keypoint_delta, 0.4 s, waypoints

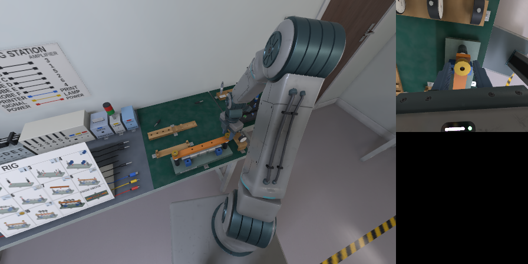R 152 634 485, 0 100 0, 55 0 -83, 39. Base. Head -9 52. Camera 773, 0 78 62, 100 0 0

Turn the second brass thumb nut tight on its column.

R499500500519500464482500534 B500500500 E501500
